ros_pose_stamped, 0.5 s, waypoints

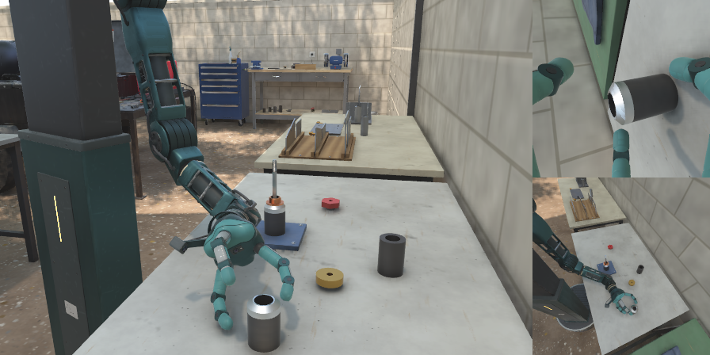R -164 -485 67, -60 -71 -36, 58 -8 -81, 97, tips 0 -57 152, 49 28 152, -49 29 153. Base. Camera -617 -855 419, 77 57 -28, 59 -81 -1
pose: {position: {x: -0.1636, y: -0.4851, z: 0.0666}, orientation: {x: -0.474, y: -0.675, z: 0.564, w: 0.051}}
gripper: {position: 0.0971}
thumb: {thumb_x: 0.0000, thumb_y: -0.0566, thumb_z: 0.1522}
index: {index_x: 0.0493, index_y: 0.0284, index_z: 0.1523}
middle: {middle_x: -0.0494, middle_y: 0.0285, middle_z: 0.1527}
base: {forward: 0.0000, left: 0.0000, turn_left: 0.000}

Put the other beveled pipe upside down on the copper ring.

pose: {position: {x: -0.1739, y: -0.4988, z: 0.0527}, orientation: {x: -0.474, y: -0.675, z: 0.563, w: 0.050}}
gripper: {position: 0.0629}
thumb: {thumb_x: 0.0000, thumb_y: -0.0347, thumb_z: 0.1523}
index: {index_x: 0.0304, index_y: 0.0173, index_z: 0.1524}
middle: {middle_x: -0.0437, middle_y: 0.0256, middle_z: 0.1528}
base: {forward: -0.0002, left: 0.0000, turn_left: 0.000}
